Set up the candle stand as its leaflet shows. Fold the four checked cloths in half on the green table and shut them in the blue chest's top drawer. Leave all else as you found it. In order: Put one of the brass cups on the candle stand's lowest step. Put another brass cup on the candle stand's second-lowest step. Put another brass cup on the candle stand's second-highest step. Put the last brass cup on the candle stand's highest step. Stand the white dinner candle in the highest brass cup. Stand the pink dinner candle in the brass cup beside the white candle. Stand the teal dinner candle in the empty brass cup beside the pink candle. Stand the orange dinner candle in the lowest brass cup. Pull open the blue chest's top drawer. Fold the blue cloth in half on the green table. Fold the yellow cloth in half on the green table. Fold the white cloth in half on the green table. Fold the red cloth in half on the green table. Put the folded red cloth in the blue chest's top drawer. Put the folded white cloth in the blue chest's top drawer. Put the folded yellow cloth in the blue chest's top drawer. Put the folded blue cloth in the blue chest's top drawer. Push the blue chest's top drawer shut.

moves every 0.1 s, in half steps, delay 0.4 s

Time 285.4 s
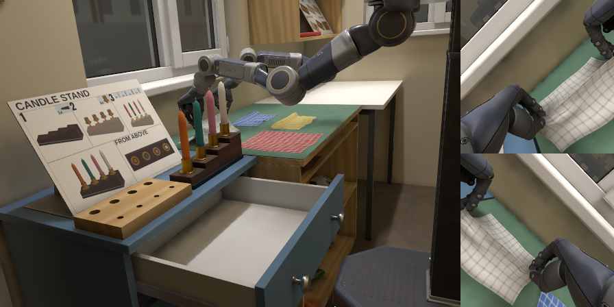C517 R489571637499600500406499534000t515535623i523546624m506544623r490543556l478542551e591535633 L463571592499600501579502439000t516466623i523453625m506455624r490457556l478458551e538536521

R533470484 L531470483
R534472482 L532472481
R535476480e510502511 L536474478
R537480481 L537476479
R539482480 L537484479
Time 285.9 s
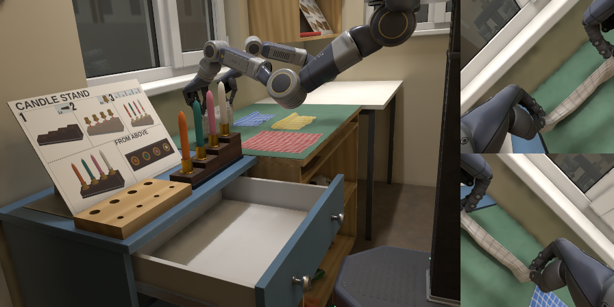C517 R495560634498600500406499534000t515535623i523546624m506544623r490543556l478542551e593535635 L470560589499600501579502439000t516466623i523453625m506455624r490457556l478458551e538538517

R539488480 L538490477
R540494478 L541492476
R540498478 L540496478
R537498479 L537500479
R531498483 L532500481
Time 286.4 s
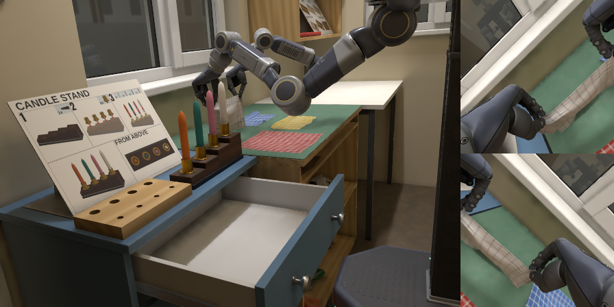C517 R504555628498600500406498534000t515535623i523546624m506544623r490543556l478542551e598538638 L479555583499600501579502439000t516466623i523453625m506455624r490457556l478458551e540542512

R523500488 L523498488
R514500493 L514498493
R508500497
hold
hold
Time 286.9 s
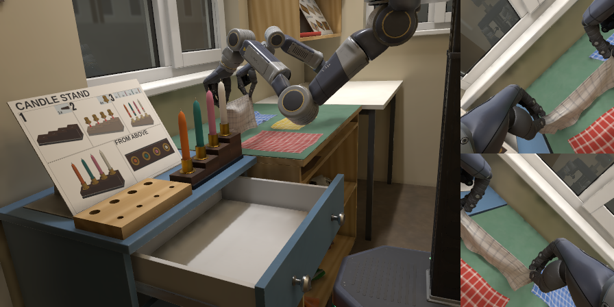C517 R513554623499600500406499534000t515535623i523546624m506544623r490543556l478542551e602543638 L488554578499600501579502439000t516466623i523453625m506455624r490457556l478458551e544548508

hold
hold
hold
hold
hold
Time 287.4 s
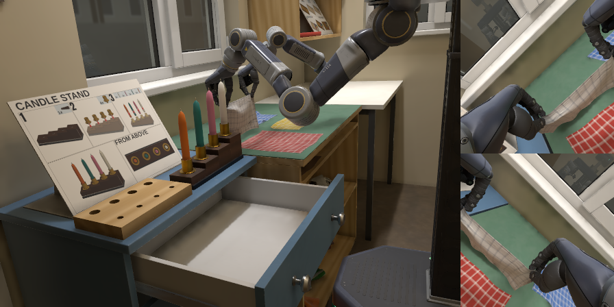C517 R515554622499600500406499534000t515535623i523546624m506544623r490543556l478542551e603544638 L490554578499600501579501439000t516466623i523453625m506455624r490457556l478458551e544549507

hold
hold
hold
hold
hold
hold
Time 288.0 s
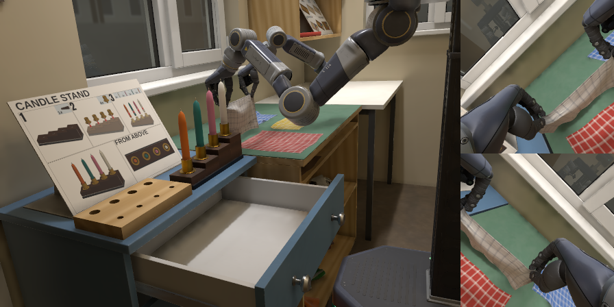C517 R515554622499600500406499534000t515535623i523546624m506544623r490543556l478542551e603544638 L490554578499600501579501439000t516466623i523453625m506455624r490457556l478458551e544549507

L501500498
R502502501 L501504498
R502508501 L501508498
R499516502 L500516500
R497522503 L497522501
R490524507 L489526506e499502497
R483524510e497498501 L483524510
R477520514e493492501 L477520514
R473516517e489490500 L474516515
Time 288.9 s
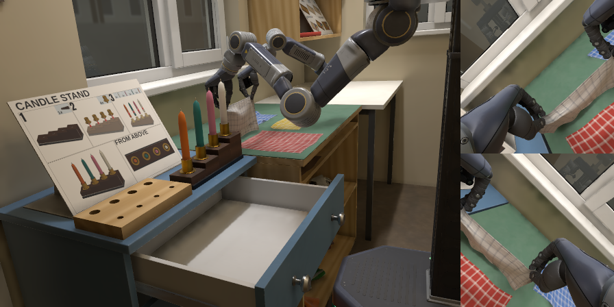C517 R514557623499600500406499534000t515535623i523546624m506544623r490543556l478542551e603545638 L489557578499600501579501439000t516466623i523453625m506455624r490457556l478458551e545550507

R473516517 L472514514
R474514515 L474514515
R477516514 L474518515
R477520514 L475520513
R477522514 L477520512
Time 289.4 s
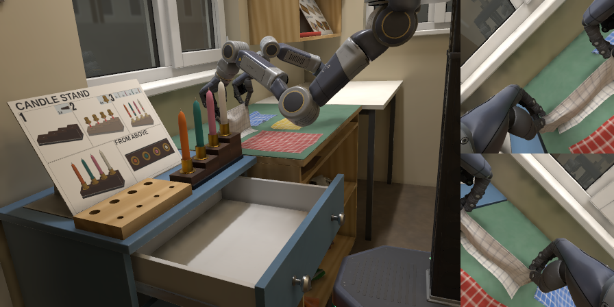C517 R509563626499600500406499534000t515535623i523546624m506544623r490543556l478542551e603545638 L484563581499600501579501439000t516466623i523453625m506455624r490457556l478458551e544549508

R477522514 L477522512
R477522514 L477522512
R478520515 L479522513
R479522513 L477522512
R477522512 L477522512
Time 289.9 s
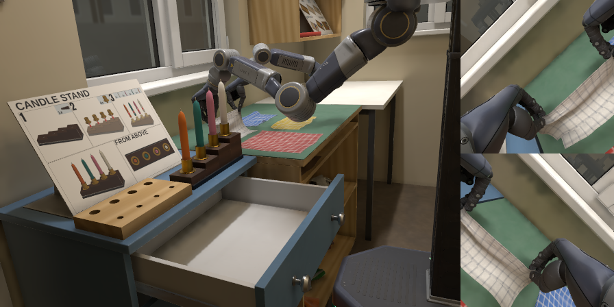C517 R502569630499600500406499534000t515535623i523546624m506544623r490543556l478542551e600543636 L476568585499600501579501438000t516466623i523453625m506455624r490457556l478458551e543546511

R477522514 L479522513
R478522515 L477522512
R479522513 L477522512
R479522513 L479524513
R479524513 L479524513
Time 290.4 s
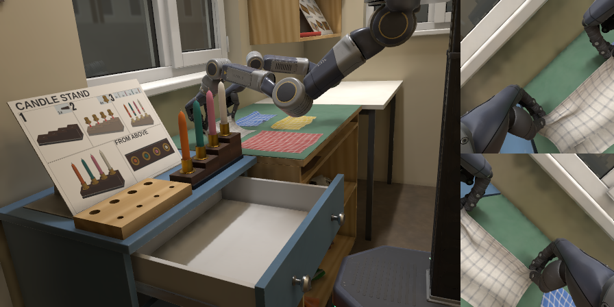C517 R494576634499600500406499534000t515535623i523546624m506544623r490543556l478542551e597541634 L469576589499600501579501439000t516466623i523453625m506455624r490457556l478458551e542544516

R479522513 L480524511
R480520511 L480520511
R483516510 L483516508
R490510507 L489510506
R497504503 L495506502
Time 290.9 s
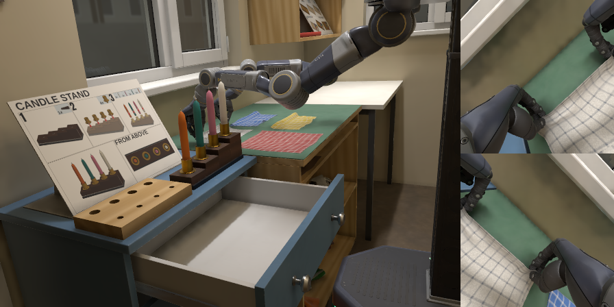C517 R488583638499600500406499534000t515535623i523546624m506544623r490543556l478542551e592538631 L462583593499600501579501438000t516466623i523453625m506455624r490457556l478458551e540539522

hold
R502500501
hold
hold
Rt503528489i495487494 Lt502473489i495514493
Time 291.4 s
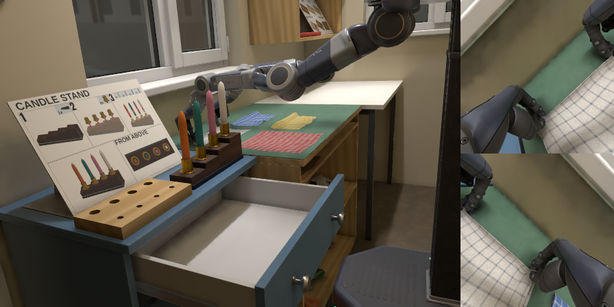C517 R484587640499600500406499534000t515535623i523546624m506544623r490543556l478542551e588534628 L459587595499600501579501438000t516466623i523453625m506455624r490457556l478458551e539534527

Rt502518494i498497498m499500498r500499502l500499501 Lt501483494i498504498m499502497r500501502l500501501
Rt500497500i502518503m501518502r500499504l501498506 L503496499t500503500i501485502m501482502r500501504l500501503
Rt499482501i501525502m501529503r500498508l500499506 Lt499517501i501472501m501471502r500503507l501503506
Rt499477501i501528499m500525501r500499505l501499506 Lt499521502i501473500m500476501r500502507l501502507
Rt500484501i499517499m499517500l501499504 Lt499515501i499484499m500483500r500501505
Rt500495500i499508499r500500502 Li499494500m500493500
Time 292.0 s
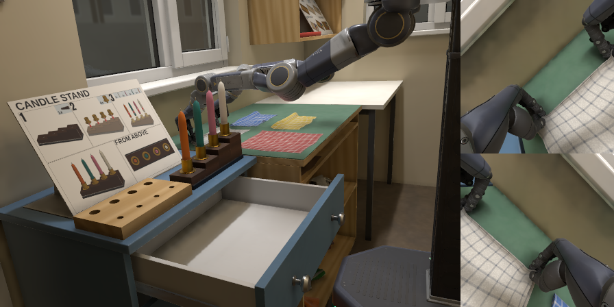C517 R483587640499600500406499534000t516535624i524546624m506544623r490543556l478542551e588534628 L459587595499600501579501439000t516466623i524453625m506455624r490457556l478458551e539534527

Lt500501500r500500502
Rr500500502 Li500499500r500500501
Rr500500502
hold
R503496497
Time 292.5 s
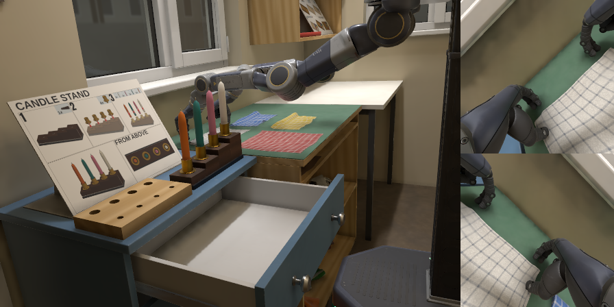C517 R484587640499600500406499534047t515516625i524577625m506577625r490541563l479539559e588534628 L458587595499600501579501438046t515484624i524423625m506423626r490460565l479461559e539534527

hold
L503496497
R503496499 L503494497
R504490500 L505490498
R505484498 L508484497
R511482496501500503500 L511482496501500503500
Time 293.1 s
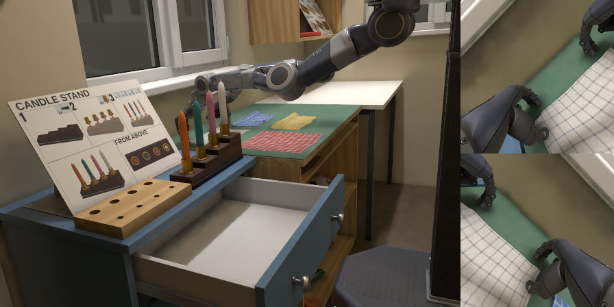C517 R484587640499600500406499534047t515516625i524577625m506578625r490540566l479539559e588534628 L458587595499600501579501438047t515484625i524422625m506423626r490460566l479461559e539534527

R515482491502500505500 L514482493502500505500
R518488488505500509500 L519488491506500507500
R521496487504500511500e530526517 L523496488508500508500
R522500485503500512500 L525500489509500510500
R521498487503500512500 L524498491509500510500
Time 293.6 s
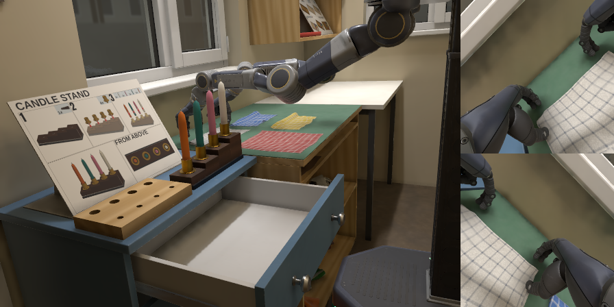C517 R484584639498600500406498534047t515516625i524577625m506578625r490541566l479539559e589535629 L459584594498600501579502438047t515484625i524422625m506423626r490460566l479461559e539535525

R521498487504500511500 L522500490507500510500e517530470
R521498487506500511500 L522500490507500510500
R516500488504500511500 L519500491506500507500
R513498490501500507500 L515498496505500504500
L508498497503500503500
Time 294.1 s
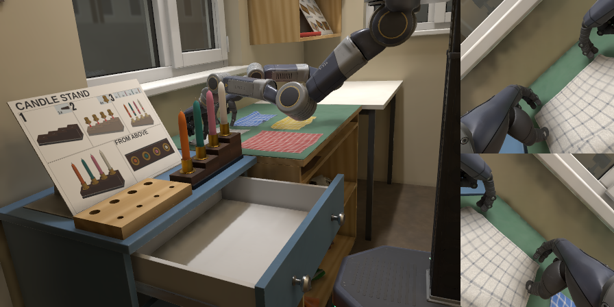C517 R489583636488599504407487534047t515516625i524577625m506578625r490541566l479539559e598544633 L464583592490599508578513439047t515484625i524422625m506422626r490460566l479461559e544547516

hold
hold
hold
R503502499501500503500 L502500501
R502506501 L502504501
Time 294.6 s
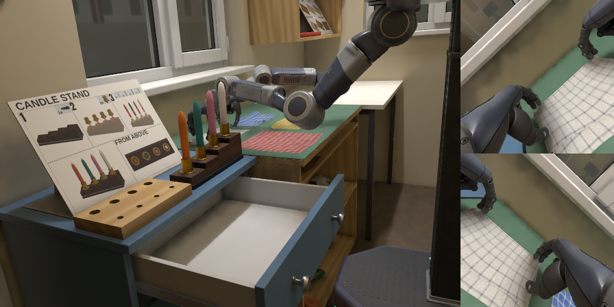C517 R492583634480598507408479534047t515516625i524577625m506578625r490541566l479539559e604549634 L468583591483598513577521440047t515484625i524422625m506422626r490460566l479461559e548553511

R504508502 L503506503501500503500
R502508501501500503500 L503508503
R502508501 L504508502502500501500
R502510501 L502508501
R502508501 L500508500
R503506499
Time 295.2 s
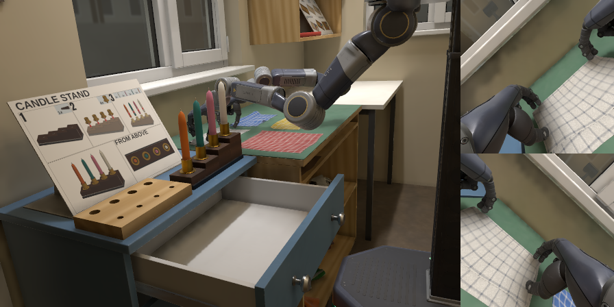C517 R492584634480598507408478534047t515516625i524577625m506578625r490541566l479539559e605550633 L468584591483598513577521440047t515484625i524422625m506422626r490460566l479461559e549553511

L503502499
hold
R503502497 L503500497
R506502496t500499500 L506500496
R511502496 L511500496
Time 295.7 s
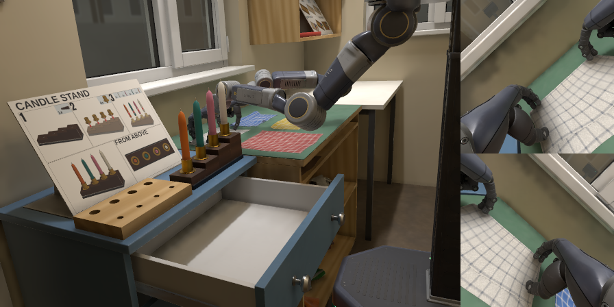C517 R492586635478597508409477533047t515516625i524577625m506578625r490541566l479539559e605551633 L468586592483597514577522440047t515484625i524422625m506422626r490460566l479461559e549554511

R516502494 L515498496
R518502493t501497500 L518498495
R518502493t501496500 L518500495
R518502495 L518500495
R518502495t501495500 L516498494t500502500
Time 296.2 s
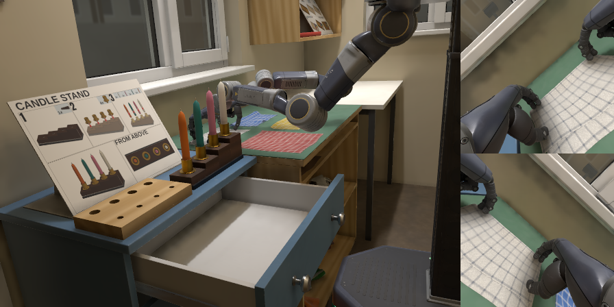C517 R493586634478597508409477533045t515518624i524577625m506578625r490541566l479539559e606552633 L469586591482597514577522440046t515483624i524422625m506422626r490460566l479461559e550555511

R518502493t500495500 L516498494
R516502494 L515498496
R513502495 L512500497t500500499
R511502496t500496501 L508500497t500499500
hold
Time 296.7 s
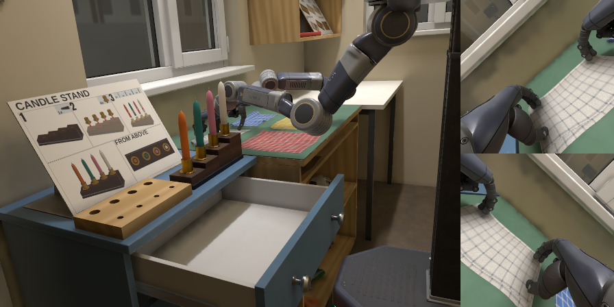C517 R497586632478597508409477533046t516517624i524577625m506578625r490541566l479539559e610555633 L473586590482597514577522440046t515484625i524422625m506422626r490460566l479461559e553557509

L503498499
Lt500501500
Rt499495500
R504502500t499501500i500497500m500497500 L502498501t500497500i500503500m500503500
R504496500t500506500r500500499 L503490499t500494500m500504499
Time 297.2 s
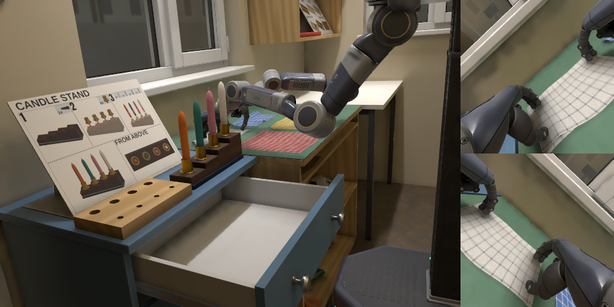C517 R500586631478597508409477533047t515516624i524577625m506578625r490541566l479539559e612556632 L476586589482597514577522440046t515484624i524422625m506422626r490460566l479461559e555559508

R505486498t500502500r500499500 L505482498t500498500i500503500m500502500
R511466496500500500500t500508499i500496500m500496499r500500499l500500499 L511466494t500494499i500504499m500504499r500500499
R520456489t500499500i500499500m500499500r500500501l500500501 L518458488t500501500i500501500m499500500r500500501
R540468478499500497500l500500501e512504507 L536468477497500497500m500499500r500500501
R558486468497500492500 L554486467496500494500
R564494465497500492500t500499500i500501500 L562496464494500493500
R564498463497500492500 L563498462494500493500e530520476
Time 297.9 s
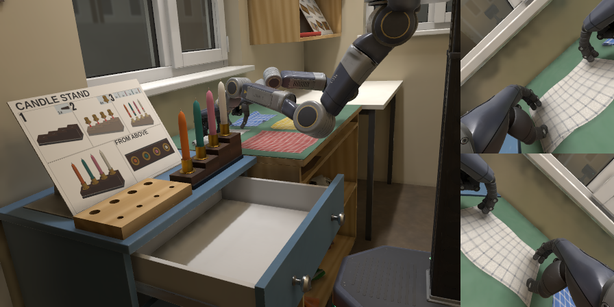C517 R501583631479597508408477533038t515521624i523574625m506574625r490540566l479539559e612556633 L477583588482597514577522440038t515479624i524426625m506426625r490460566l479461559e555559507

R564498463498500490500 L562500464494502493500
R564498463498500490500 L562500464494502493500
R564500465497500492500 L563500462494500493500
R564500465497500492500 L563500462494500493500
R564500463497500492500e528516486 L563500462494500493500
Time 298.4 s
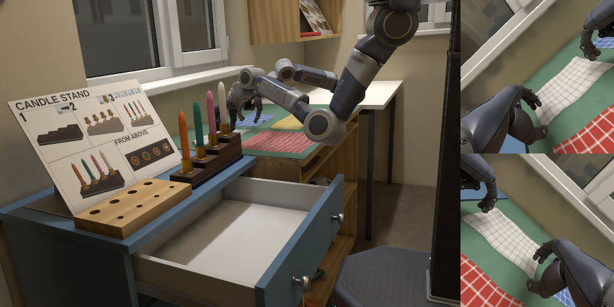C517 R515579623484598506408483534040t515519624i524574625m506574625r490540567l479539560e619561632 L490578580486599511578517440040t515480624i524426625m506425625r490460567l479461559e561564502

R566500464497500492500 L563500462494500493500
R565500465498500490500 L563502462494500493500
R564500465498500490500 L562502464494500493500
R562502464497500492500 L562504464494500493500
R561510466497500492500 L559510465494502493500
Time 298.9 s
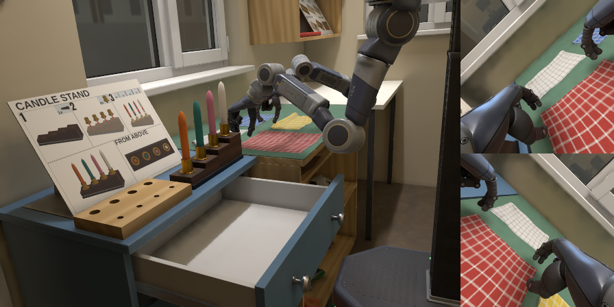C517 R531578614490599503407489534040t515519624i524574625m506574625r490540567l479539560e628567627 L506578571491599507578511439040t515480624i524426625m506425625r490460567l479461559e573570498

R549526473 L545524472
R531536483 L530536482
R517532490 L517534490
R510522493 L509522495
R503510497 L505510498
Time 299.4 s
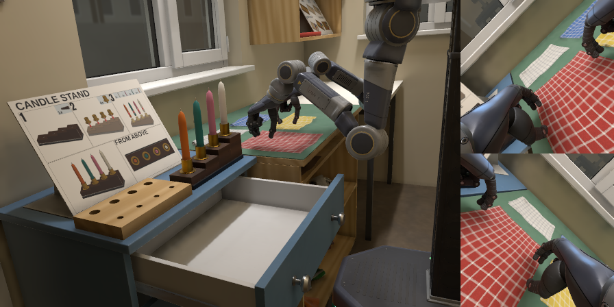C517 R551579603498600500406498535040t515519624i524574625m506574625r490540567l479539560e637572618 L524579559498600502579503439040t515480624i524426625m506425625r490460567l479461559e589575497

hold
hold
L500498500
L500500500
R501502498 L500502500498500499500
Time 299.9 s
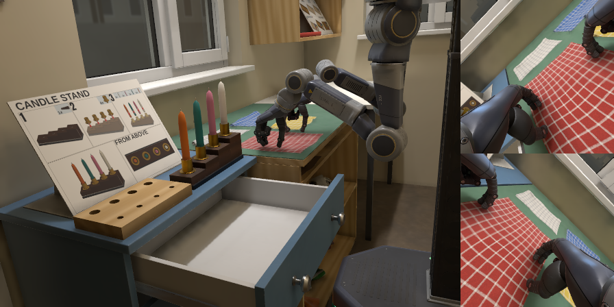C517 R555586600499600500406499534040t515519624i524574625m506574625r490540567l479539560e646575608 L529586557499600501579502438040t515480624i524426625m506425625r490460567l479461559e601576498

R499506497 L498504499
R499506497 L498506499
R499506497 L499506497501498498500
R501508498 L501506498
R502508501 L501506498500500500500
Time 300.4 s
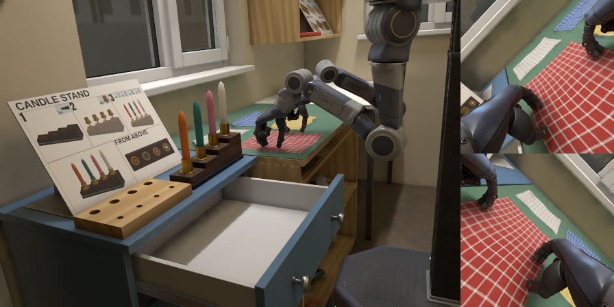C517 R555587600499600500406499535040t515519624i524574625m506574625r490540567l479539560e646575608 L528587557499600500579501438040t515480624i524426625m506425625r490460567l479461559e600576498

R502506501 L500506500
hold
hold
R497506501 Li500499500
R497506503t499499500 L497502501
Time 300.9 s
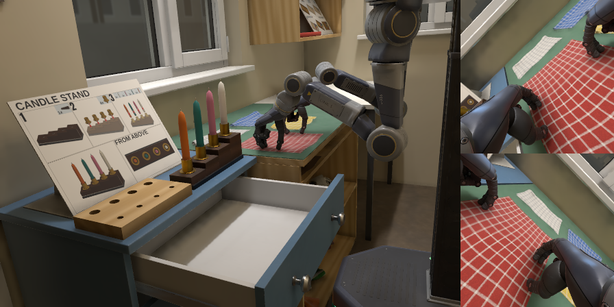C517 R555588600499600500406499535039t515520624i524574625m506574625r490540567l479539560e647575607 L528588556499600501579501439040t515480624i524426625m506425625r490460567l479461559e601576498

R494504504e494498515 L492502503
R490504507 L489502504
R488504508t499501501 L489502506t499497500
R488504508t499506500i500499500m500499500r500500499l500500499 L490502507t499496500
R490506509t500513499i500497500m500497500r500500497l500500498 L490502509
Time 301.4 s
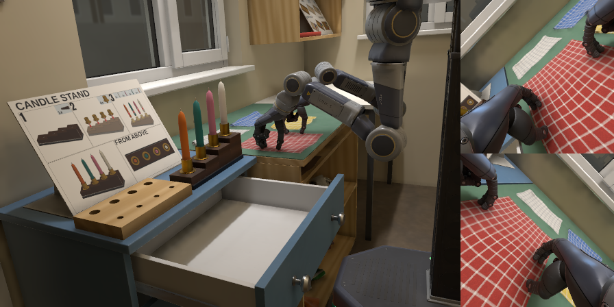C517 R554588600499600500406499534041t515518624i524574625m506574625r490540567l479539560e646575608 L527588557500600500579500439041t515482624i524426625m506426625r490460567l479461559e600576498

R487506510502500501500t501520497i500494499m500494498l501500497 L488502508t499495500
R487504510t499504499i500501500m501500500r500500501l500500501 L488504508t499494499
R487504510t499504500m500504501 L489504506t499494499
R490504509 L491504505t500492499
R493504506 L494502504i500499500
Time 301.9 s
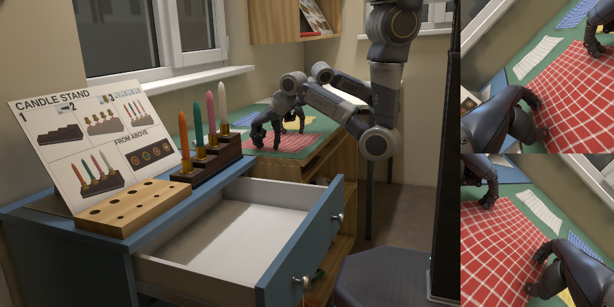C517 R552588601499600500406500534044t516513625i524572625m506572625r490540565l479539559e643574613 L525588558500600500579500439043t515484625i524426625m506426625r490460567l479461559e596576498

Rt498507499 Lt500494499
Rt498509499
Rt498511499 Lt500497500
Rt498511499 L500502500t500499500m500498501
Rt498511499m501501500 Lt500501500i500498500
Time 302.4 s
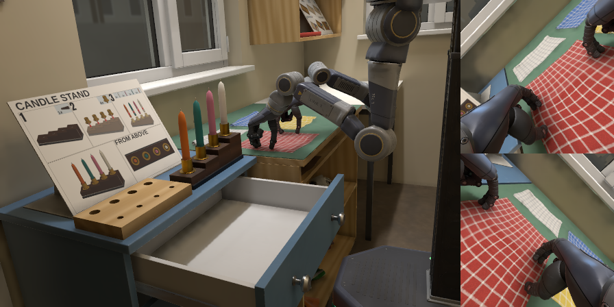C517 R549588603500600500406500534046t516513625i524574625m506574625r490540566l478539560e640573616 L523588559500600500579500439038t515480624i524427625m506426625r490460567l479461559e592575497

Rt498511499 Lt500502500
Rt498511499 Lt500503501i501498501m500497501
R496504505t498511499 L497502501i500500501
R492504508 L497502503t500503501
R488504508t499509498 L494502504t500503500m500497501
R487504510 L491504505t500503500i500499500
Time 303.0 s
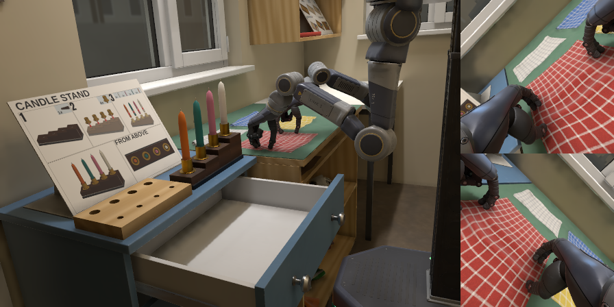C517 R549588603500600500406500534042t515517625i524574625m507574625r490540566l478539560e640573616 L522588559499600500579501439036t515477624i524425625m506427625r490460567l479461559e592575497

R488504508 L491504505
R490504507m499501500 L494502504t499500500
Rt500501501m499502501 Lt499498500i501498500
Rt501499501i500503501 Lt499497500
Rt501499501m500502501 L500504500
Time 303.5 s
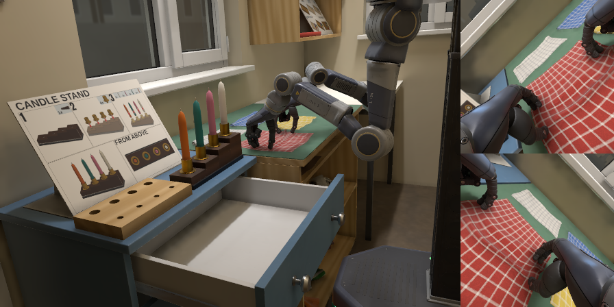C517 R547588604499600500406499534033t514525623i523573625m507573625r490540566l478539560e639572617 L521588560500600500579501439041t516483625i523427626m506426625r490460567l479461559e590575497

R499504502t501498500i500501500 Lt499496500
Rt501497501 Li499500500m499496501
Rt500504500i500494500m500495500 L498502499t499492499i499506499m500504500
R500502500t500503500i500495500 L497502501t500493499i500506500m500505500
Rt500504500i500495500m500495500 L497502503t500494500i500505500m500505500
R499502502i500494500m500495500 L497500501t500496500i500504500m500505500
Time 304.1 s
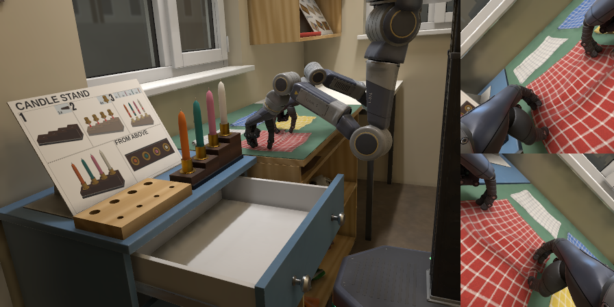C517 R546588605499600500406499534035t515524624i523575625m506574625r490540566l478539560e638572618 L520588561500600500579500439043t515483625i524425626m506426625r490460567l479461559e589575497

R499504502t501500500m500495500 L497502501t500496500i500505500m500505500
R497504503i500494500m500495500 L497502501t500494500i500505500m500506500
Ri500494500m500495500 L497502503t500499500i500505500m500506500
Rt500501500i500494500m500495500 L495502502i500505500m500506500
R499504502i500494500m500494500 L495504502t500498499i500505500m500506500
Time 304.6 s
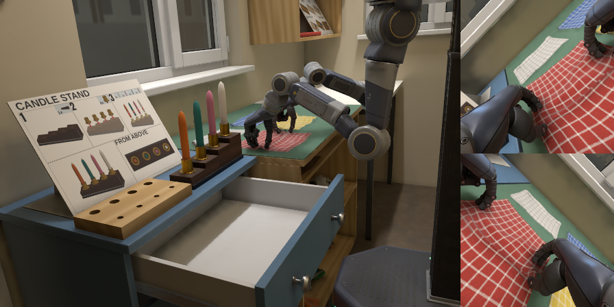C517 R546588605499600500406499534028t515524625i523566626m506567626r490540566l478539560e637572619 L519588561500600500579501439030t515477625i524433625m506431626r490460567l479461559e588575497

Ri500494500m500494500 Li500506500m500506500
R500506500i500494500m500494500 L500504500i500506499m500506499
Ri500494499m500498499 Li500507499m500506499
Ri500493499 Li499507500m500506500
Li499505500m500505500
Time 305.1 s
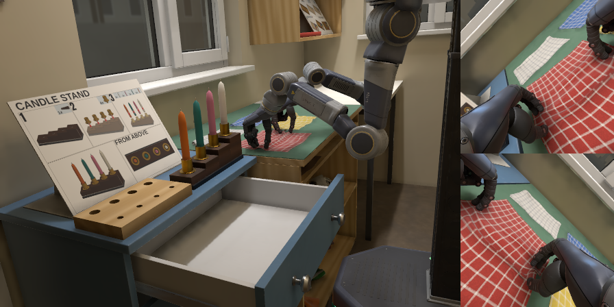C517 R545588605499600500406499534023t515522625i524558626m506561626r490540566l478539560e637572619 L518588562500600500579500439025t516480625i524439626m506439626r490460567l479461559e587574497

Rt500506499i499499499m500498499 Li499500499m500505500
Rt501518496i498494497m500492497r500500498l501500498 L503506499t499495499i499503498m500502499
Rt503529491i497489494m499487494r500500497l501500497 Lt500483497i498511497m499505497r500500498l500499499
R499506502t504535488i496488494m499487494 Lt502474492i496517494m499509494r500500497l501500497
Ri496490495m499490496r500500497l501500497 Lt503471489i495520492m498512493r500500497l501500497
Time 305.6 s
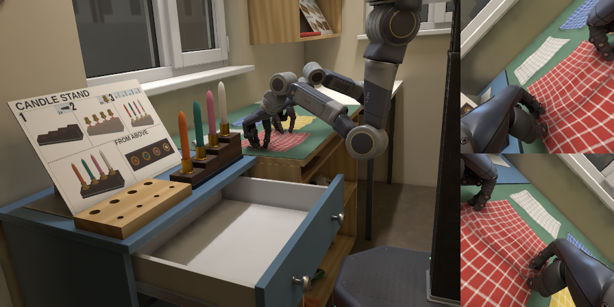C517 R545588605499600500406499534017t515522625i524550626m506558625r490540566l478539560e637572619 L518588562499600501579501439016t516478625i524445627m506449625r490460567l479461559e587574497

Rt505528490r500500497 Li496514494m499510495r500500497l501500497
Rt506528489i495491495m500490495r500500497l500500498 Lt499505504i502500501m500498504r500500502l500500503
Rt506529489m501489495r500500497l500500498 Lt499503504
Rt507529488l500500498 Lt499500502
Rr499501497l500501498 Lt499496501
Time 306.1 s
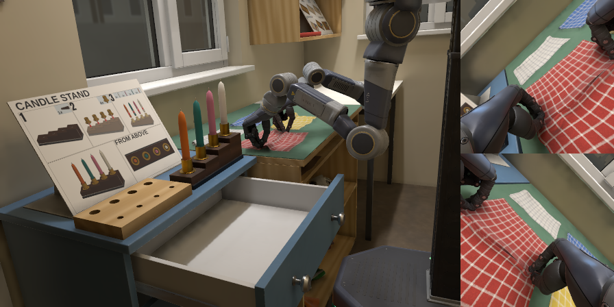C517 R545588606499600500406499534000t512533623i523542623m505549622r490540563l479539557e637572619 L518589562499600501579501439000t516461621i522454624m506456622r490460564l479461557e587574497

Rt506529488i495488494m501488493l500501498
R500500500 L500500500t499495500
Rr500501499l500501499 Lt499493499
Lt499493499
Rt506529487r500501499l500501499 Lt499492499i499501500
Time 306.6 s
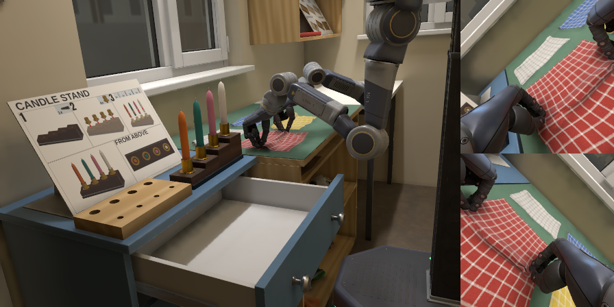C517 R545588605499600500406499534000t512535623i523545624m504548624r490540558l479540553e637572619 L518588562499600500579501439000t516461625i525452625m506455625r490460566l479461560e587574497

Rm498488493r500501499 Lt500484494i497506498m499506496r500500499l500500499
R500502500r500502499 Lt502473487i495513494m498512492r500500497l500500497
R500498500 L500498500t503464483i494517492m497515490
R500496500t506530487 L500494500t503466484m498513491r500500497l501500497
R500494500 L500492500r500500497l501499497
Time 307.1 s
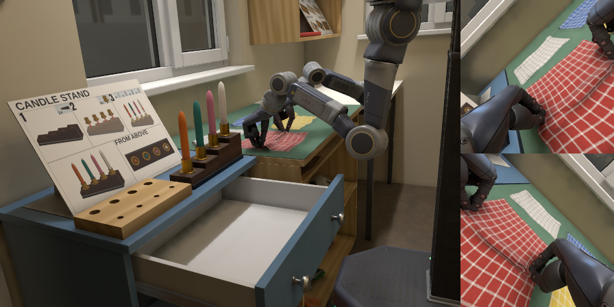C517 R545588605499600500406499534000t512535623i523545624m506548624r490542557l478541551e637572619 L518588561500600500579500439000t516460626i525450626m507453626r490460566l479461560e587574497

R502492501 L502490501r500500497
R502492501m497487493 L503490499r500500497l500500498
R503490499 L503490499r500499497l500500498
R503484499 L503486497l500500498
R503480499 L505480498r500499498l500499498
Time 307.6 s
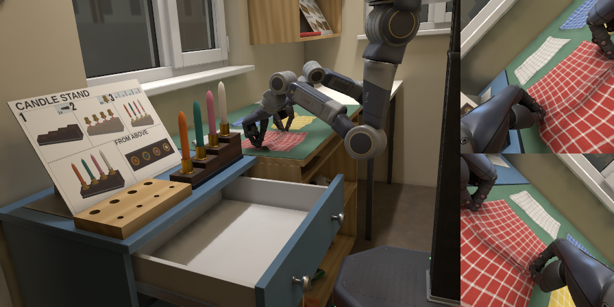C517 R545587605499600500406499534000t512536623i523545624m507548624r490543556l478542551e636572619 L518587562500600500579500439000t516455625i524451625m506455624r490460561l479460555e586574497

R503480499 L505480498r499499498
R503480499 L505480498t499501500i499501500m501496501r499499499l500499499
R503480499 L506480496t499503499i500498500m500494501r500500503l500500503
R502482501 L506480496t498503499r500501506l501501505
R502482501 L505480498t498499499r500501506l501501505
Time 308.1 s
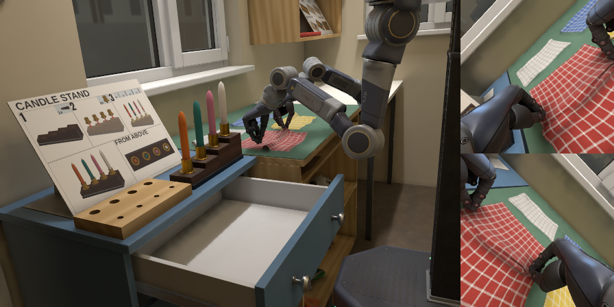C517 R545584605499600500406499534000t512536623i523545624m507548624r490543556l478542551e635571621 L518584561500600500579501439000t516455625i524451625m506455624r491459558l479460552e585574497

R503484499 L505484498t499496498i499502499m499500500r500500503
Lr500499500l500500501
Lr500499498l500500499
Ll500500498
hold
